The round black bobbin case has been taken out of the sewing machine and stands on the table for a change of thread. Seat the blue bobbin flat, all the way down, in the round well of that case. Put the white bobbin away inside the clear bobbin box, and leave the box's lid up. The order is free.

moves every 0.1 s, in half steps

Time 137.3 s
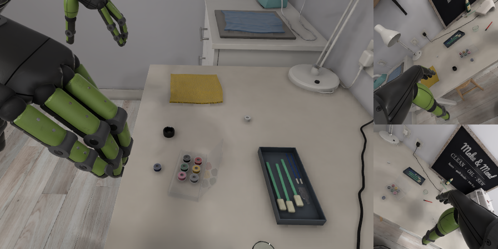C542 R470544291500600500600500499096t515488623i521606624m504606625r487607622l472604602e447504214 L448561390499600500400499501096t515512623i521394624m504394625r487393622l472396602e367555412

R499498498 L499498498
R499504498 L499502498
R497516499e501518502 L499514498e500520500
R497532499e501534502 L497532497e500536500
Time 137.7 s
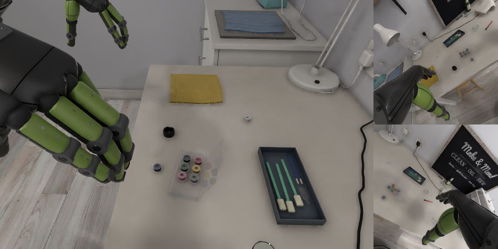C542 R470546291500600500600500499096t515488623i521606624m504606625r487607622l472604602e447505214 L448564390499600500400499501096t515512623i521394624m504394625r487393622l472396602e367557412

R497546497e501546502 L497546497e497548499
R499550498e501546502 L499550498e495550498
R499548498e501546502 L499548498e497548497
R499542498e501544502 L499542498e499544498
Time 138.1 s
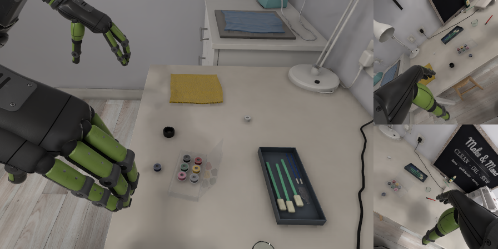C542 R470557291500600500600500499096t515488623i521606624m504606625r487607622l472604602e447515214 L448575390499600500400499501096t515512623i521394624m504394625r487393622l472396602e367567412

R499538496e501540502 L499538498e500542500
R499536498e501538502 L499534498e500540500
R499528498e499534503 L499526498e503534501
R499514498e497522503 L499512498e503522503
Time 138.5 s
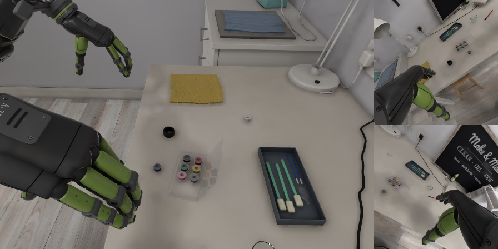C542 R470564291500600500600500499096t515488623i521606624m504606625r487607622l472604602e447523214 L448582390499600500400499501096t515512623i521394624m504394625r487393622l472396602e367575412

hold
hold
L499498498
hold
hold
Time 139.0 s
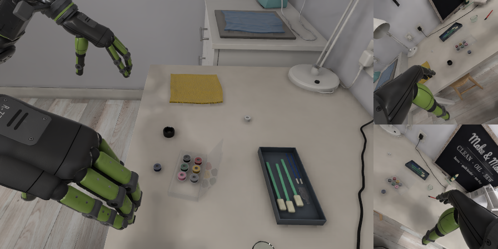C542 R470564291500600500600500499096t515488623i521606624m504606625r487607622l472604602e447524214 L448582390499600500400499501096t515512623i521394624m504394625r487393622l472396602e367576412

Li499500500m500505500r500501500
Li497500500m500529496r500518501l500505503
Li496500500m501553477r501547490l503533506
Li495500500m502552460r502562461l507560489
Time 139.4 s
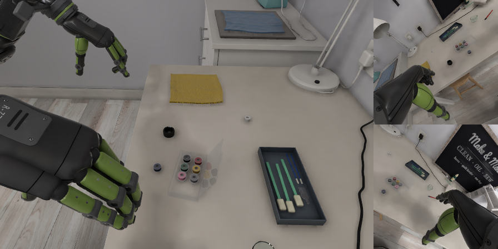C542 R470564291500600500600500499096t515488623i521606624m504606625r487607622l472604602e447524214 L448582390499600500400499501081t515512623i518395624m505437612r488429617l474418609e367576412

Lm502531456r502544450l507557460
Lm501510472r501517458l502529455
Lm500501489l501505473
Lm500500496r501500493l501499492
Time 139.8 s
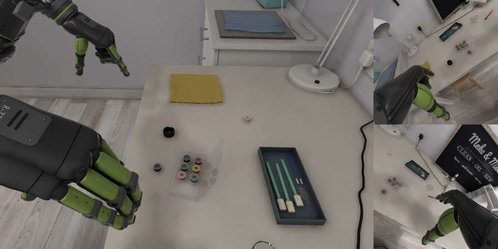C542 R470564291500600500600500499096t515488623i521606624m504606625r487607622l472604602e447524214 L448582390499600500400499501072t515512623i515395624m506456576r489459568l478461564e367576412

Ll501500498
Ll501500498
Lr500500499l500500498e511518496
Ll500500498e522532491
L500498500e525536488
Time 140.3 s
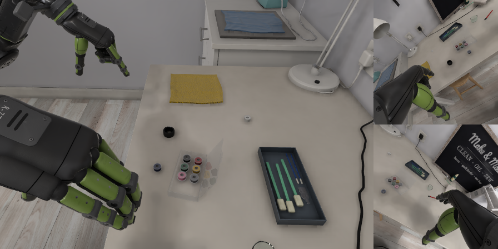C542 R470564291500600500600500499096t515488623i521606624m504606625r487607622l472604602e447524214 L448582390499600500400499501072t515512623i515395624m506456574r490460566l479462561e370579411

Ll500500499e525532488
Ll500499499e527534487
L497498499e530538484
L497496499502500499500e534534483
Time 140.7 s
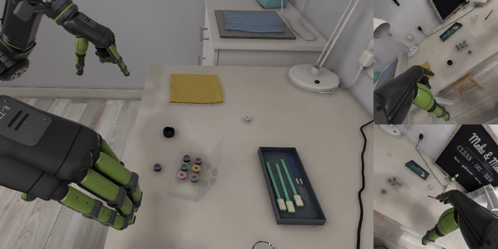C542 R470564291500600500600500499096t515488623i521606624m504606625r487607622l472604602e447524214 L448582390499600500400499501072t515512623i515395624m506456574r490460566l478461560e376586408

Le527526486
hold
hold
R497498499
L499498498
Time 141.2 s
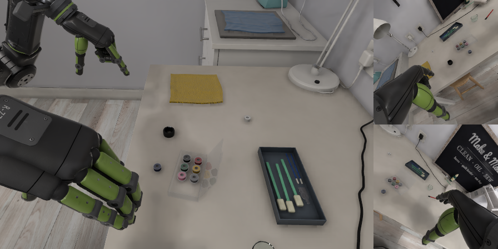C542 R470564291500600500600500499096t515488623i521606624m504606625r487607622l472604602e447524214 L448582390500600501400500501072t515512623i515395624m506456574r490460566l478461560e379590407

hold
hold
R496498484 L512506481499496498500t500495502i500510502e493492505
R490498469 L526516460499494498500t500488502i500517502e490478512
R486498452 L539524440500494496500t500489501i500516501e499472513
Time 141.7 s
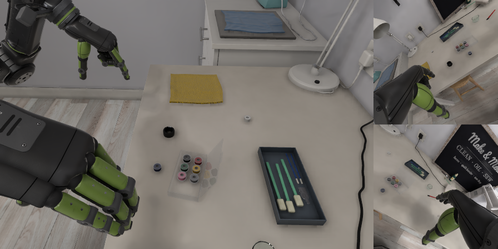C542 R469564289500600500600500499096t515488623i521606624m504606625r487607622l472604602e446524211 L451583386500600500400500499062t515507624i515404626m506456574r490460566l478461560e378587408

R482500441 L548530428500494496500t500488500i500511500e516468513
R483500440 L551532425499494496500t500491500i500511500e532468511
R483500444 L551532427499494496500t500489500i500512500e543474507
R485498450 L553532426498492494500t500489500i500511500e566506488
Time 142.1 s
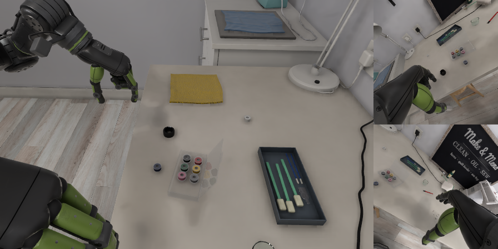C542 R466564277500600500600500499096t515488623i521606624m504606625r487607622l472604602e443526199 L462591371502600501400502494040t515493625i515420626m506456574r490460566l478461560e384580411

R487498454 L557534420500492494500t500490500i500511500e586540467
R489500461 L558536416500494494500t500491500i500506500
R490498469 L557534418500494494500t500491500i500505500
R493498481 L549532428500494494500t500494500i500502500
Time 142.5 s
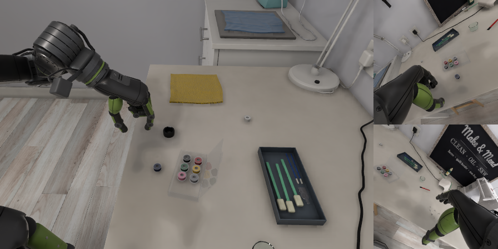C542 R464564268500600500600500499096t515488623i521606624m504606625r487607622l472604602e440527191 L475598354506600501401506489023t515481625i515430626m506456574r490460566l478461560e403589401

L541530439500494494500t500491498i501513497m500500499r500500499l500500499
L533530451500494496500t500496500i500501500m500500501r499500500
L524530463500494496500t501490498i501508498m500500499r500500499
L513528478500494496500t500500501i499494501m500500501r500500501l501500500
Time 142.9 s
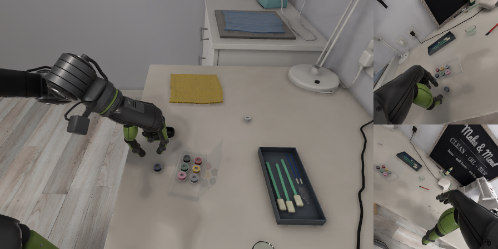C542 R463564268500600500600500499096t515488623i521606624m504606625r487607622l472604602e439527191 L483605343509600502402509485012t515473624i516436625m506456574r490460565l478461559e412596392

L503524490
L499514496t499504501
R497498499 L499506498
hold
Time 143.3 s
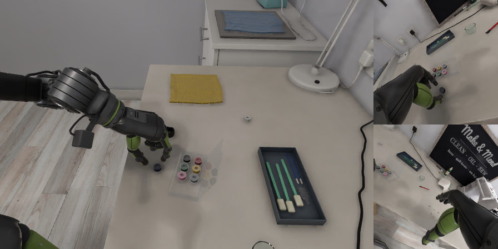C542 R463564268500600500600500499096t515488623i521606624m504606625r487607622l472604602e439527191 L483609342510600502402510483015t515474625i515432625m506456574r490460566l479461559e411598391

hold
L497496499
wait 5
R497496497 L497496499
L497494499
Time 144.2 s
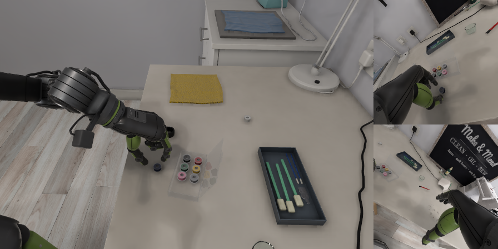C542 R463564267500600500600500499096t515488623i521606624m504606625r487607622l472604602e439527191 L483609342510600502402510483016t515475625i515432625m506456574r490460566l479461559e411598391

hold
hold
R497498499 L499500498
L503504497
L505510496
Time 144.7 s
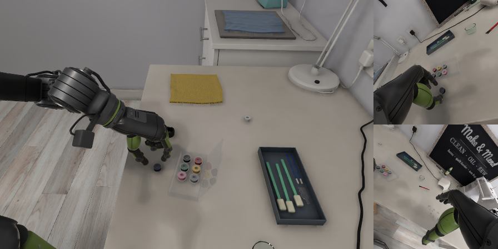C542 R463564267500600500600500499096t515488623i521606624m504606625r487607622l472604602e439527191 L484609342510600502402510483016t515475625i515432625m506456574r490460566l479461559e411598390

L505514496
L503514497
L501512497
L499508498
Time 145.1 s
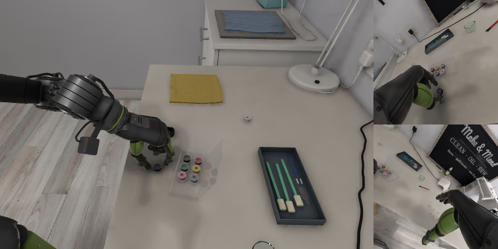C542 R463564267500600500600500499096t515488623i521606624m504606625r487607622l472604602e439527191 L485613342510600502402510483016t515475625i515432625m506456574r490460566l479461559e411599390

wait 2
L497498499
hold
Lt500494500i500505500
hold
